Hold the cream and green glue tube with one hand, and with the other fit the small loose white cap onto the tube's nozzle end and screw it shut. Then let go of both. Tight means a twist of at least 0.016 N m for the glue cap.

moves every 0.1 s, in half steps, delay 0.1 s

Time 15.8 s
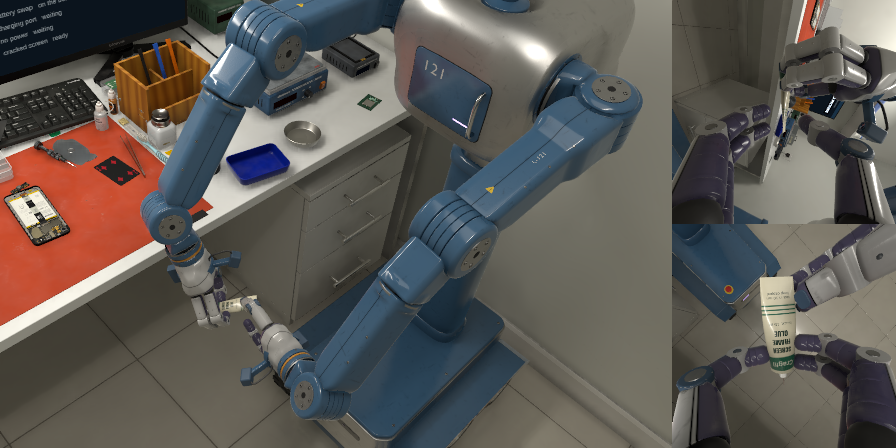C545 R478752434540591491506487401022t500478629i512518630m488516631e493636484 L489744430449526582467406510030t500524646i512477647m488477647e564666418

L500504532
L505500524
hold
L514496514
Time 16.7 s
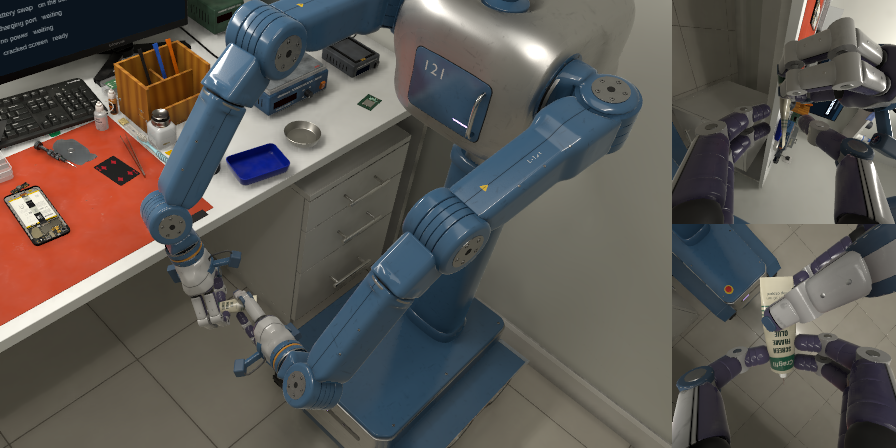C545 R478752434540591491506487401022t500478629i512518630m488516631e493636484 L487746434448526581468406510028t500523646i512478647m488478647e562667420

Lt500495500i500506500m500506500
Lt500495500i500505500m500505500
Lt500495500i500506500m500506500
Lt500495500i500506500m500506500
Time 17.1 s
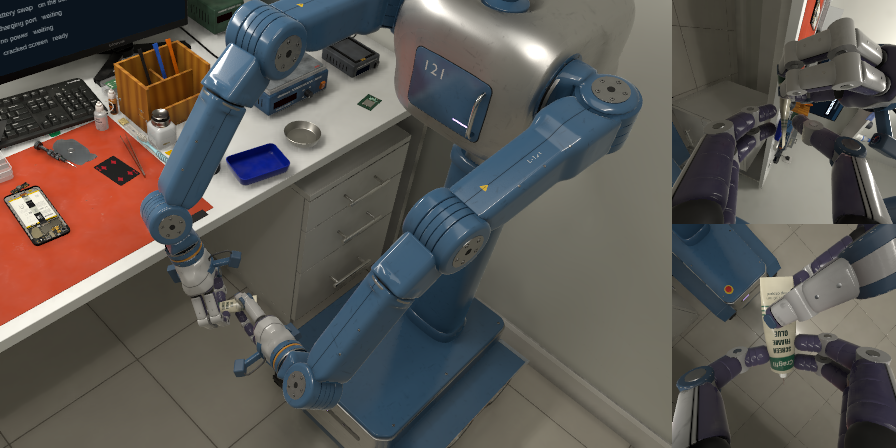C545 R478752434540591491506487401022t500478629i512518630m488516631e493636484 L487746434448526581468406510015t500517646i512485647m488485647e562667420

Lt500495500i500506500m500506500
Lt500495500i500506500m500506500
Lt500500499i500501500m500506500
Lt500496498i500505498m500502499
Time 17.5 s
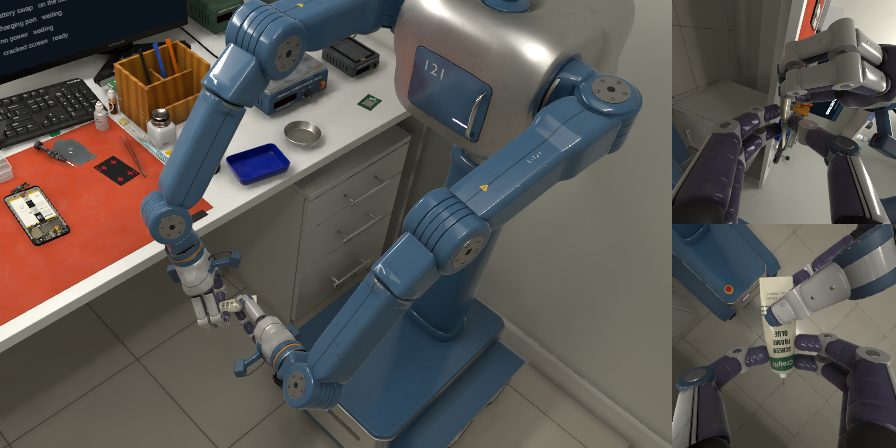C545 R478752434540591491506487401022t500478629i512517630m488516631e493636484 L487746434448526581468406510005t500512646i512489648m488491647e562667420

Lt500490496i500509496m500505497
Lt500485493i500512494m500508495
Lt500484493i500513494m500510495
Li500514494
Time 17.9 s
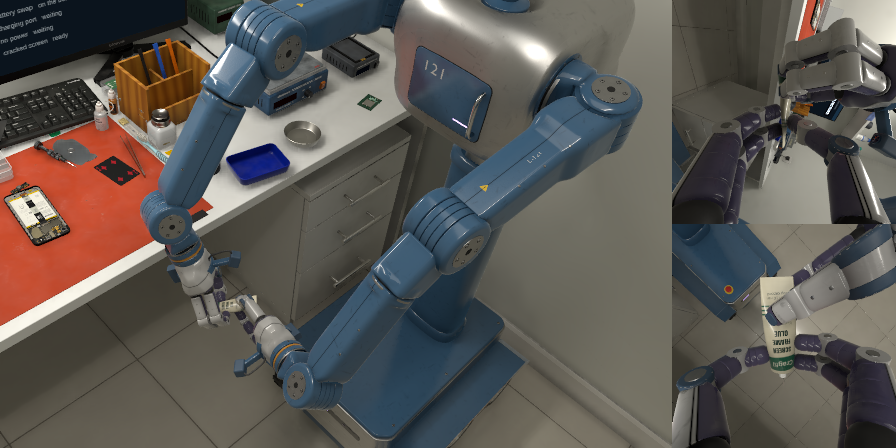C545 R478752434540591491506487401022t500478629i512517630m488516631e493636484 L487746434448526581468406510002t500511645i512490647m488493646e562667420

hold
hold
hold
hold
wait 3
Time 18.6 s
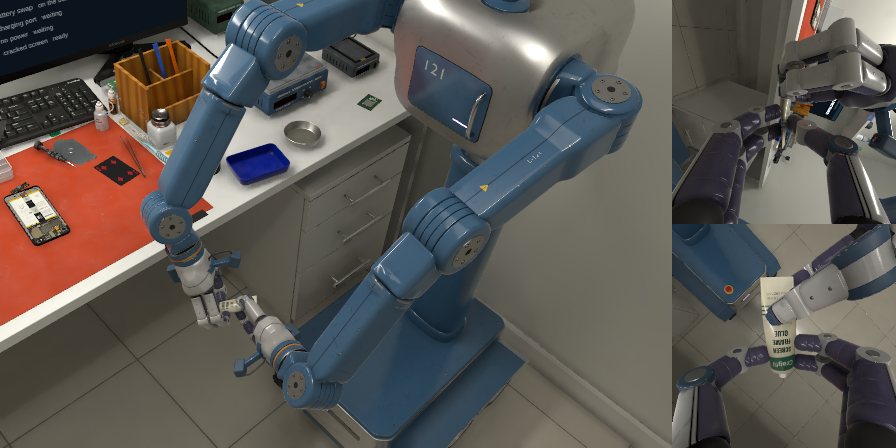C545 R478752434540591491506487401022t500478629i512517630m488516631e493636484 L487746434448526581468406510002t500510645i512490647m488493646e562667420

hold
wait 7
Rt500502499i500498500m500497499
Rt500500501i500499500m500499500
Rt500498500i500502500m500502500
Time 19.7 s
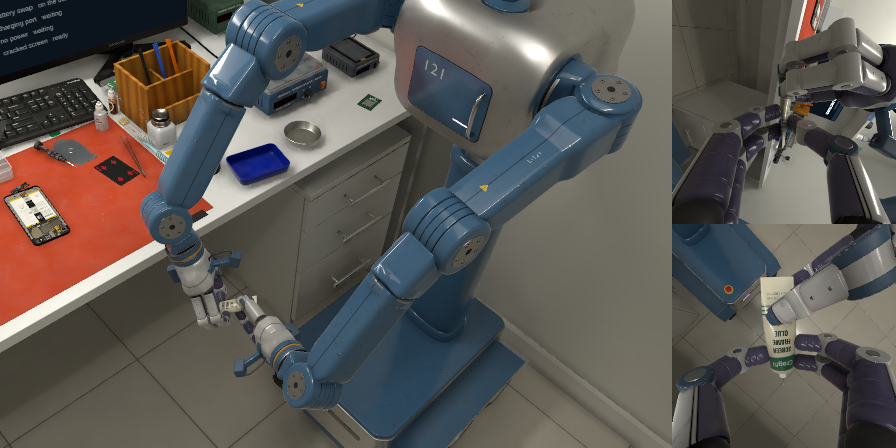C545 R478752434540591491506487401022t500478629i512518630m488516631e493636484 L487746434448526581468406510002t500510645i512490647m488493646e562667420

Rt500496500i500504500m500505500
Rt500492501i500509500m500511500
Rt500494500m500510500
Rt500498500i500505500m500506500
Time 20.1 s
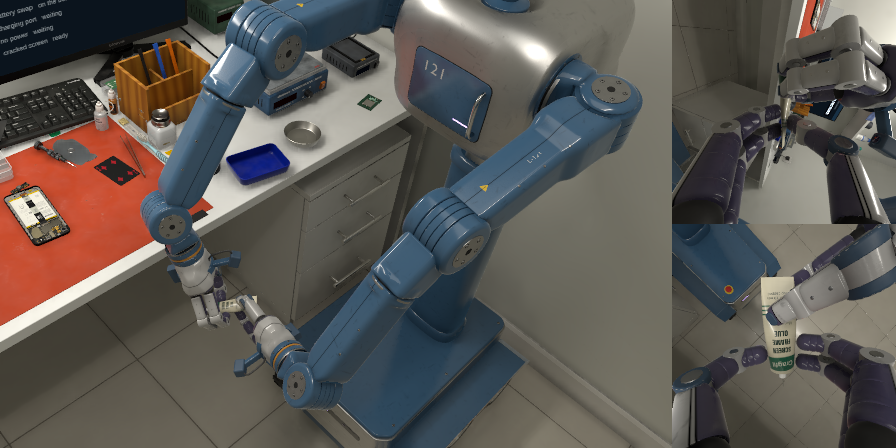C545 R478752434540591491506487401031t500474630i512522631m488521631e493636484 L487746434448526581468406510002t500510645i512490647m488493646e562667420

Rt500501499
hold
Rt500501500
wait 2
R500486504
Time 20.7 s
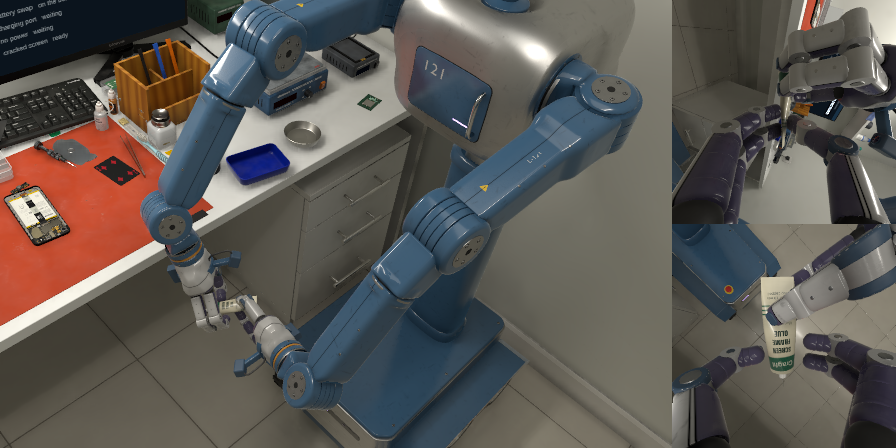C545 R478752434540591491506487401038t500472630i512526631m488527631e493636484 L487746434448526581468406510002t500510645i512490647m488493646e562667420

R493468508
R481452520499496502500
R473444541498490504500
R464444561497480507500 L519496516501502503500
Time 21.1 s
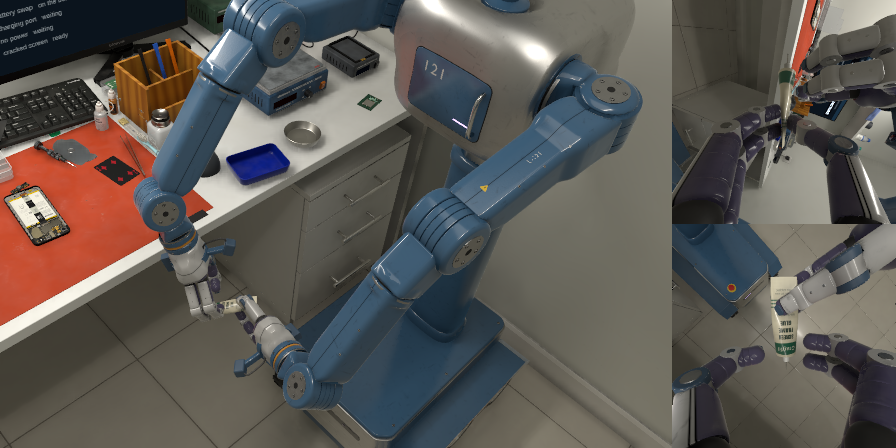C545 R474745437539592491508487401038t500472630i512526631m488527631e492632486 L487746434448526581468406510002t500510645i512490647m488493646e562667420

R458452582497470512500 L528494520501506509500
R454464596496464516500 L537492521497512518500
R452472601495458517500 L541492521496514526500
R451482603495454517500 L543494522493516532500
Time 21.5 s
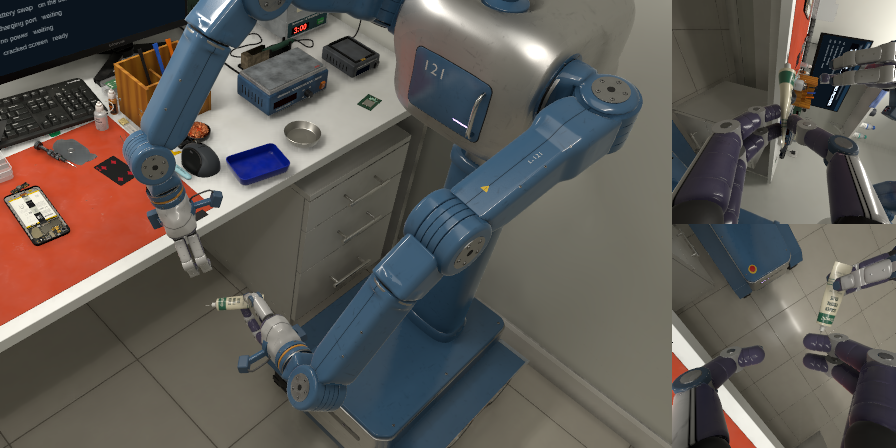C545 R464736454532595495531485406038t500472630i512527631m488527631e487618495 L490745435450523584479403514002t500510645i512490647m488493646e563667420

R451490605495452517500 L544492524493518538500
R448496606495450517500 L542492524492516542500
R448498606497448518500 L542494524492514542500
R449502609497448518500 L542494524492514542500
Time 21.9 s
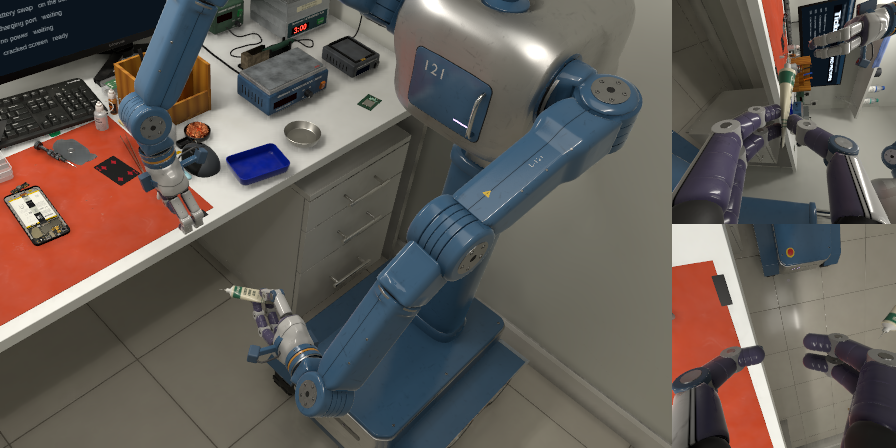C545 R453734476521598499564486425038t500472630i512527631m488527631e480610511 L496744437455515588512403522002t500510645i512490647m488493646e564669419

R450506611499450519500 L540492523492514542500
R452514612500454517500 L538492522492512542500
R452522612500458517500 L538492522493512543500
R458536604500462515500 L538492522493512545500
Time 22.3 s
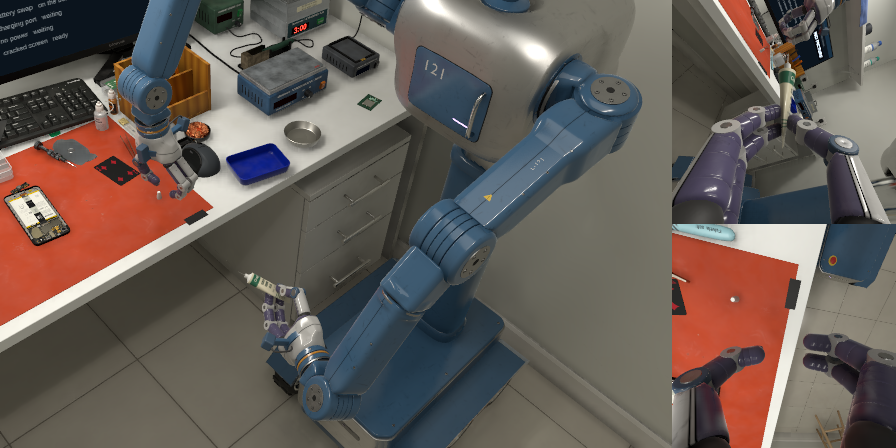C545 R442736498509600500588492454038t500472630i512527631m488527631e472610532 L502743440460508591546415527002t500510645i512490647m488493646e565671419

R469548582501470513500 L538492522493510543500
R480552561503478510500 L539492520496510542500
R492548536501486507500 L540492518499508540500
R501536518502492505500 L537492520501506535500
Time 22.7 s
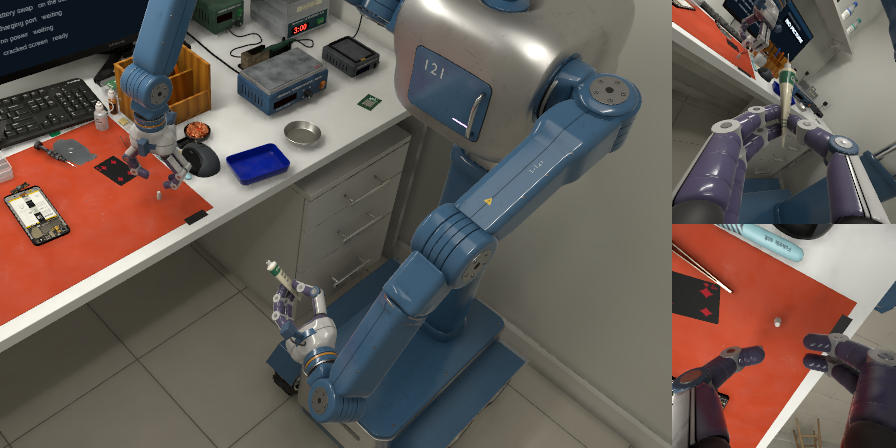C545 R434747512502600500596498473038t500472630i512527631m488527631e467618547 L508742442466501594573437526002t500510645i512490647m488493646e566673419

R504522512 L534492518502506527500
R504508510502500501500 L530490517501506520500
R507500509 L526490517501504513500
L518492514503502508500
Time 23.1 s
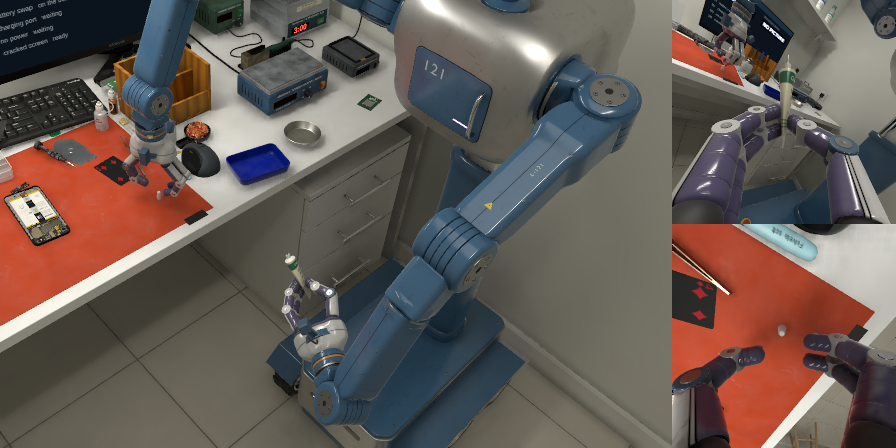C545 R434753512501600500597499475038t500472630i512527631m488527631e466622543 L514741444471494596585453523002t500510645i512490647m488493646e567675419

L513494510i500515493m500509496
hold
hold
hold
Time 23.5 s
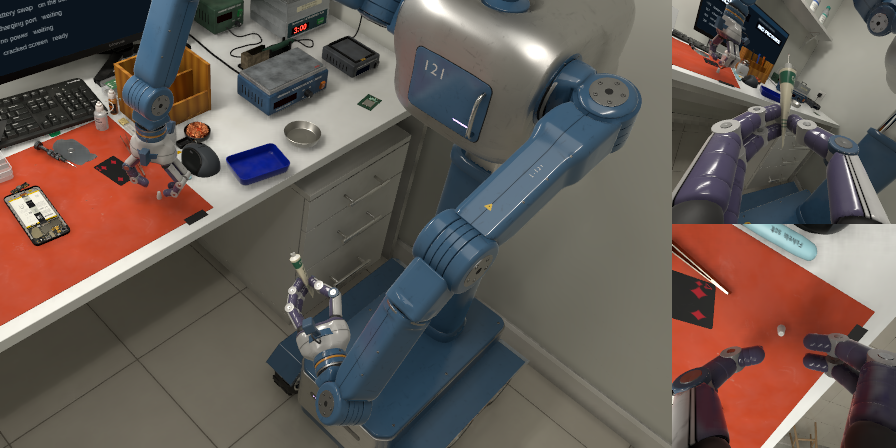C545 R434753512501600500597499475038t500472630i512527631m488527631e466623543 L515741444472492596587455522002t500510645i512490647m488493646e568676419

R506504511t500505500i500495500m500494500
R504512512
R502520512i500495500
R504526510t500503500i500495500m500495500
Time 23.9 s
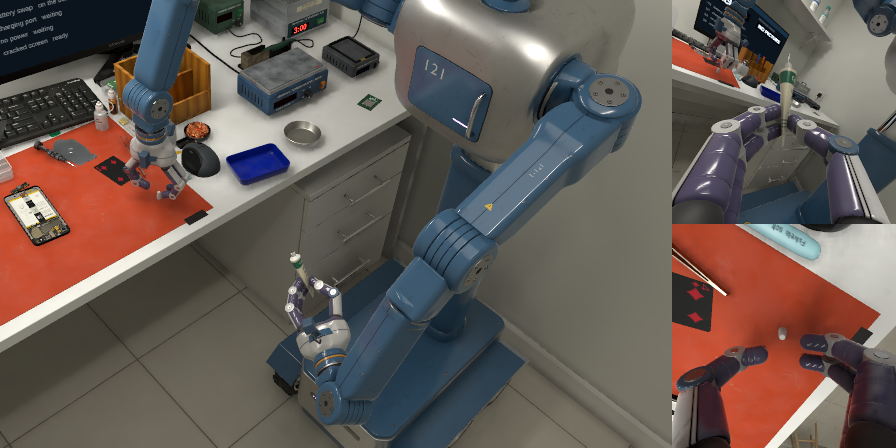C545 R434755512501600500597499475029t500476630i512523631m488522631e466624542 L515741444472492596586455522002t500510645i512490647m488493646e568676419

R505522509
R505514509t500502500
R505508509t500499499m500499499
R507502509t500501499i500498499m500498499
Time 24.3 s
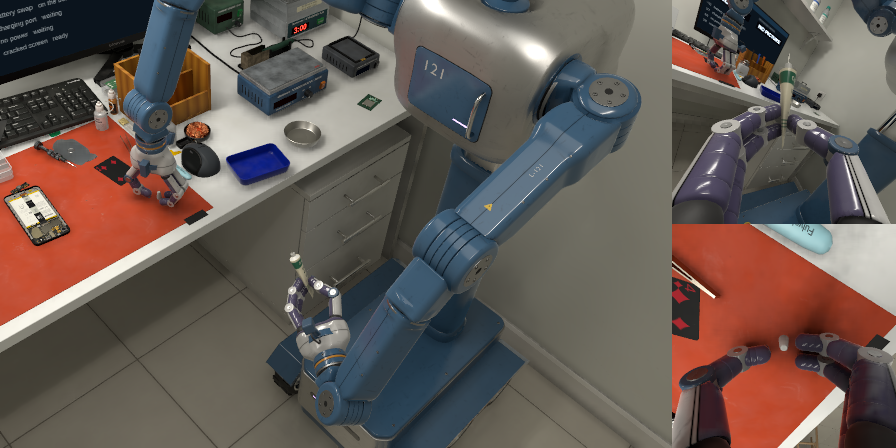C545 R433761512501600500597499475023t500478630i512519631m488518631e465628538 L515741444472493596586455522002t500510645i512490647m488493646e568676419

R507498509t500500499i500499499m500499499
Rt500503499i500498499m500498499
Rt500502500i500501500m500501500
Ri500501501
hold
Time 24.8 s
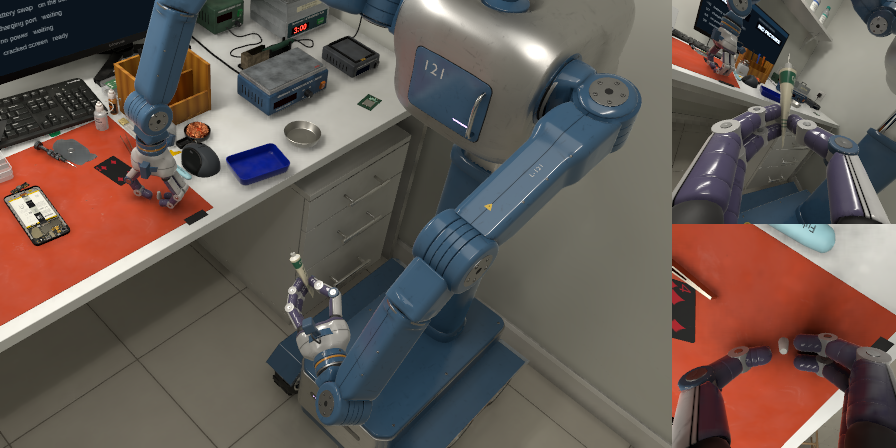C545 R434762512501600500597499475020t500480629i512518630m488517630e465629537 L515741444472492596586455522002t500510645i512490647m488493646e568676419

Rt500500501
Rt500505500i500495500m500496500
R506494511t500505500
R508494512t500505500i500495500m500496500
Rt500503500i500495500m500496500
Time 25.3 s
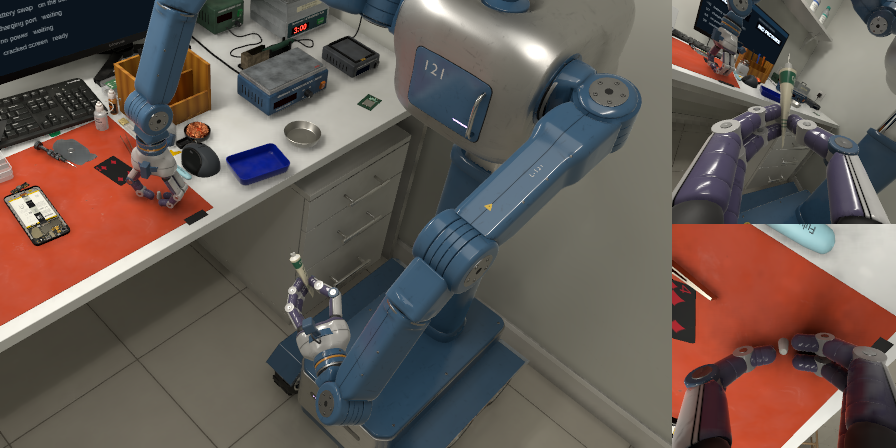C545 R434762513501600500597499475014t500484629i512515631m488515630e465629537 L515741444472492596586455522002t500510645i512490647m488493646e568676419

Rt500503500i500495500m500496500
Rt500503500i500495500m500496500
Rt500503500i500495500m500496500
Rt500504500i500495500m500496500
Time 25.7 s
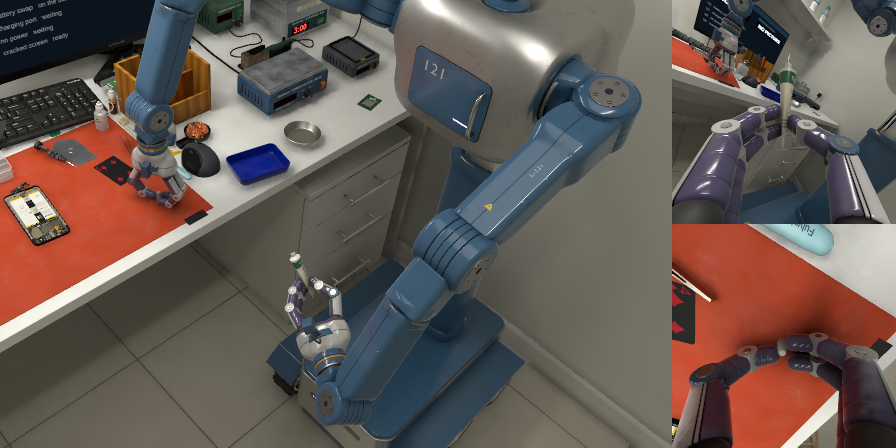C545 R434762513501600500597499475006t500488629i512509631m488511630e465629538 L515741444472492596586455522002t500510645i512490647m488493646e568676419

Rt500499500i500500499m500496501
Ri500500499m500495500
R507494509t500502499i500497499m500500499
R507490509t500504498i500496499m500500499
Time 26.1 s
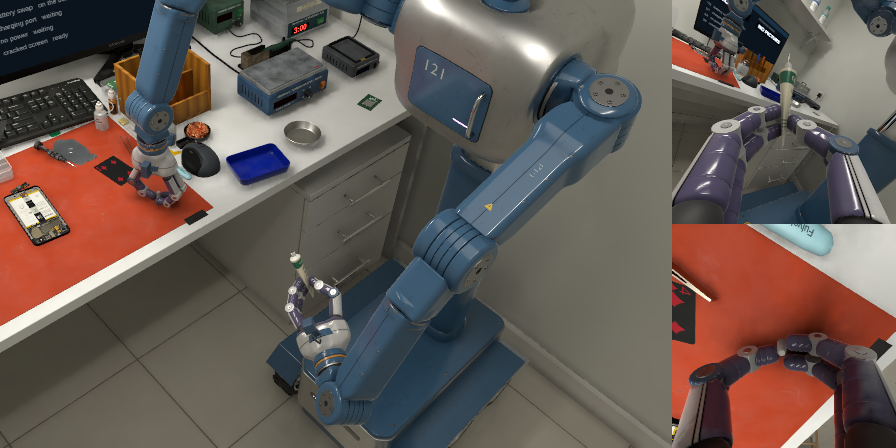C545 R434762513501600500597499475004t500487630i512509631m488506631e465629538 L515741444472492596586455522002t500510645i512490647m488493646e568676419

R507484509t500505498i500495498m500500499
R507478509
R507476509
R505480509
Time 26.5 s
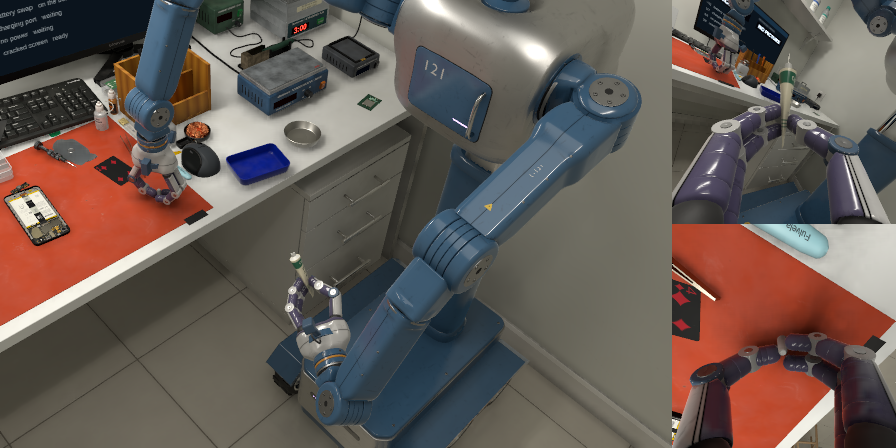C545 R434759513501600500597499475002t500488630i512509632m488506630e465628539 L515741444472492596586455522002t500510645i512490647m488493646e568676419

R505486509
hold
R507492509
hold
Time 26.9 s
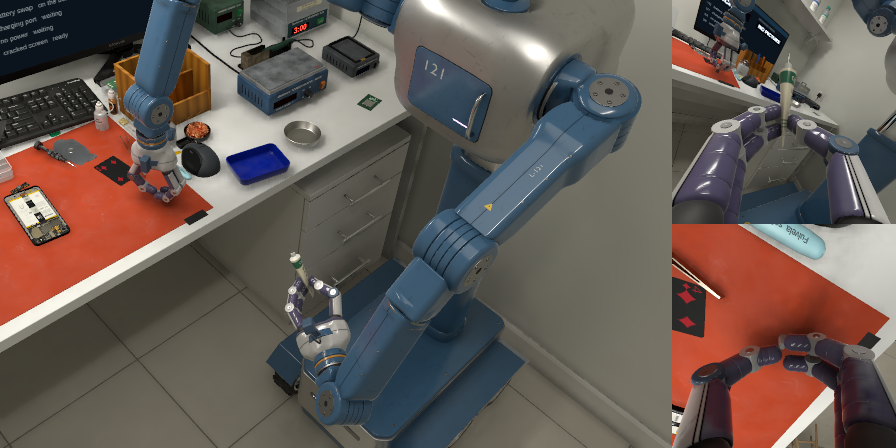C545 R434758513501600500597499475001t500489629i512508631m488506630e465626540 L515741444472492596586455522002t500510645i512490647m488493646e568676419

hold
R506498511
R504500510
R505500509
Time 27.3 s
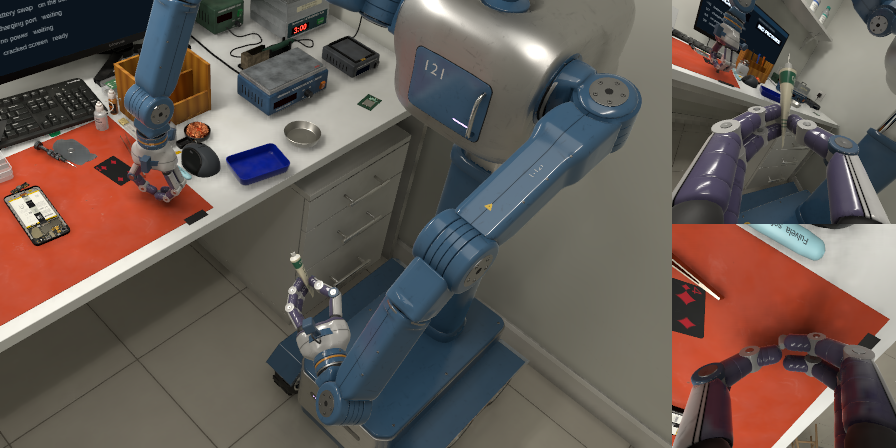C545 R434758513501600500597499475001t500489629i512508631m488506630e465626540 L515741444472492596586455522002t500510645i512490647m488493646e568676419

hold
R507496509
hold
hold
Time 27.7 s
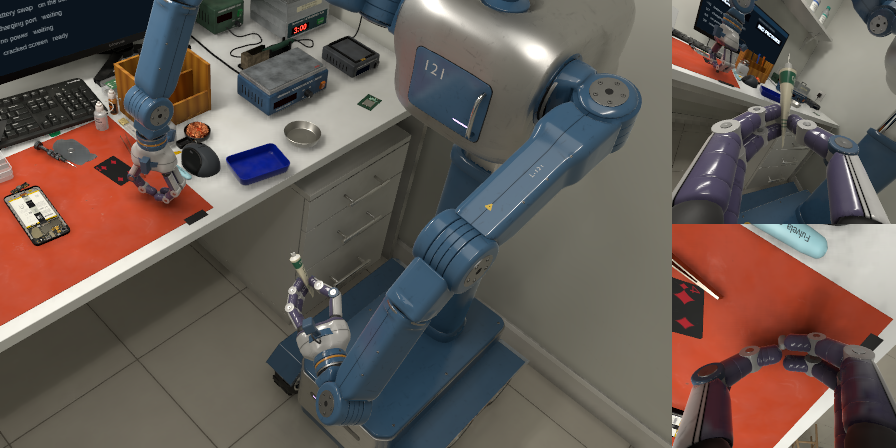C545 R434759513501600500597499475001t500489629i512508631m488506630e465627539 L515741444472492596586455522002t500510645i512490647m488493646e568676419

Rt500502499i500498499
Rt500500501i500499500
Rt500498500i500502500m500502500
Rt500495500i500505500m500505500
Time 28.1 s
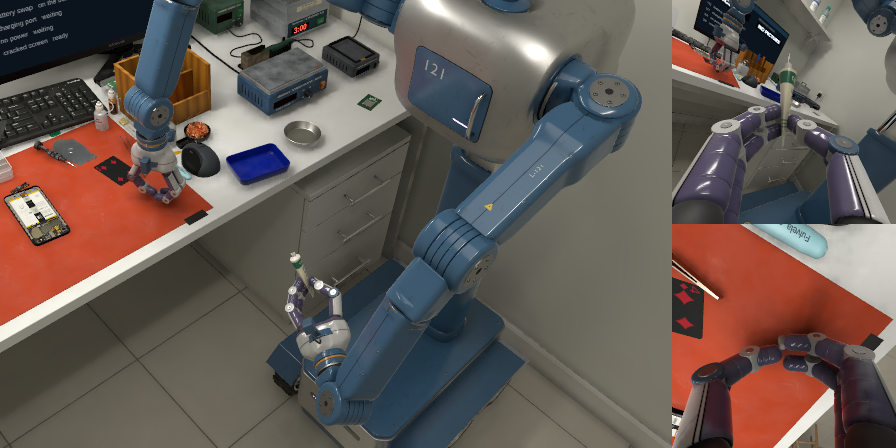C545 R434759513501600500597499475001t500489630i512508631m488506630e465627539 L515741444472492596586455522002t500510645i512490647m488493646e568676419

Rt500490500i500511499m500511500
Rt500493500i500509500m500510501
Ri500506500m500508501
hold
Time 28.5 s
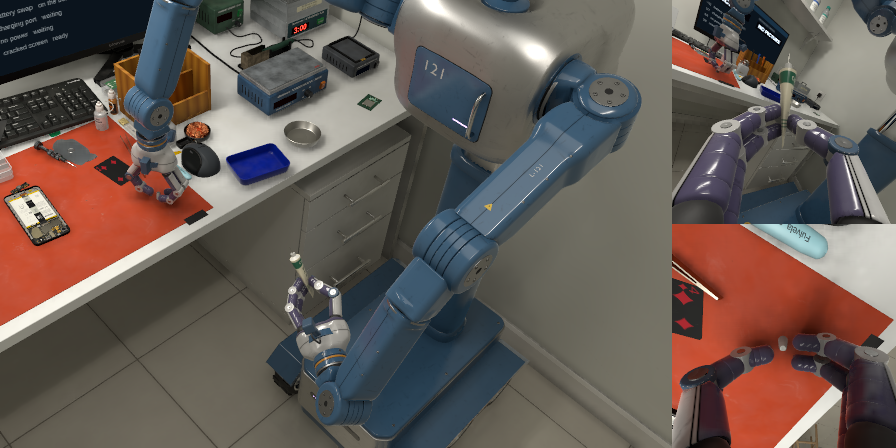C545 R434759513501600500597499475019t500481630i512517631m488516630e465627539 L515741444472492596586455522002t500510645i512490647m488493646e568676419

hold
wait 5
R507496509
R507500509
R507502509
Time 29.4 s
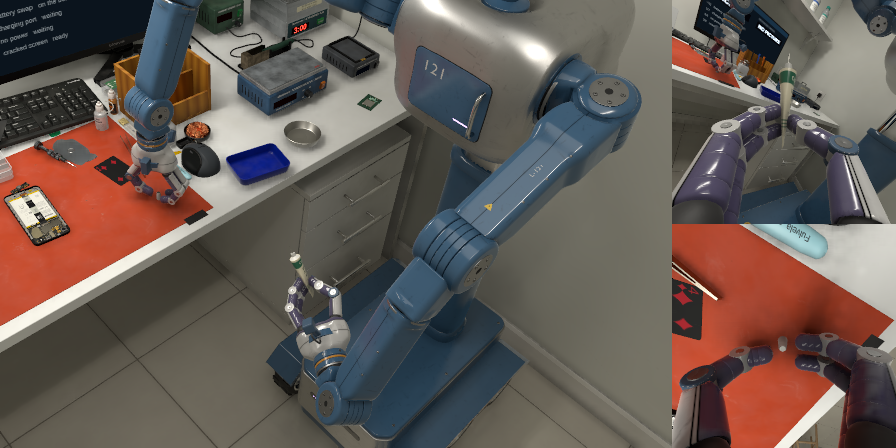C545 R434759513501600500597499475021t500480629i512519631m488518630e465627539 L515741444472492596586455522002t500510645i512490647m488493646e568676419

R505504509
R505502509
R505500509
R507498509
